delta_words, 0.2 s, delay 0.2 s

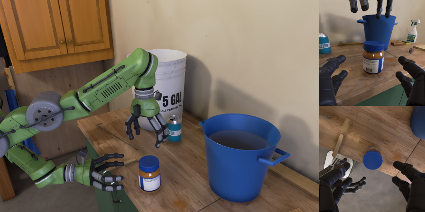R -56 427 711, 0 100 0, 85 0 -52, 88, tips 18 -52 147, 18 52 146, -18 52 146, -18 -52 146. L -158 552 699, 99 8 13, 13 0 -99, 107, tips 18 62 147, 18 -62 146, -18 -62 146, -18 62 146. Camera 634, -1 40 92, 100 3 0

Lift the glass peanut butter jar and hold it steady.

R down 1 open 1t500500500i500500500m500500500r500500500 L right 7 down 3 close 12t500494500i500506500m500506500r500494500
